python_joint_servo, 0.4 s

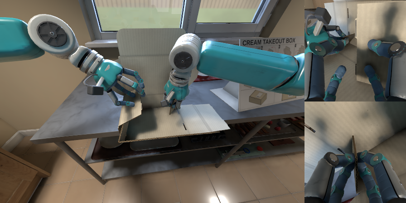R joints 44 27 -54 95 37 -93 57, 464 -136 54, 23 -5 -97, 97 9 23, 1, tips 0 -7 122, 7 0 122, 0 7 122, -8 0 123. L joints 56 38 -65 97 88 -48 11, 432 5 139, 0 -70 -71, -70 51 -50, 53, tips 0 34 123, 32 0 123, 0 -32 123, -32 0 123. Torso joints 500. Base. Head -7 39. Camera 160 -11 325, 77 -10 -63, -13 -99 0
right.servo_j([0.761, 0.464, -0.934, 1.663, 0.646, -1.623, 0.989])
right.gripper.move(0.001)
right.move_thumb(0.000, -0.007, 0.122)
right.move_index(0.007, 0.000, 0.122)
right.move_middle(0.000, 0.007, 0.122)
right.move_ring(-0.008, 0.000, 0.123)
left.servo_j([0.969, 0.656, -1.132, 1.692, 1.535, -0.833, 0.196])
left.gripper.move(0.053)
left.move_thumb(0.000, 0.034, 0.123)
left.move_index(0.032, 0.000, 0.123)
left.move_middle(0.000, -0.032, 0.123)
left.move_ring(-0.032, 0.000, 0.123)
torso.move(0.500)
base.move(0.000, 0.000, 0.000)
head.move(-0.128, 0.680)

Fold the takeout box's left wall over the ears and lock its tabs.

right.servo_j([0.752, 0.461, -0.938, 1.650, 0.651, -1.603, 0.980])
right.gripper.move(0.000)
right.move_thumb(0.000, 0.007, 0.112)
right.move_index(-0.015, 0.000, 0.106)
right.move_middle(-0.001, -0.016, 0.105)
right.move_ring(0.017, 0.001, 0.105)
left.servo_j([0.988, 0.654, -1.151, 1.684, 1.521, -0.860, 0.219])
left.gripper.move(0.057)
left.move_thumb(0.000, 0.036, 0.123)
left.move_index(0.035, 0.000, 0.123)
left.move_middle(0.000, -0.035, 0.123)
left.move_ring(-0.035, 0.000, 0.123)
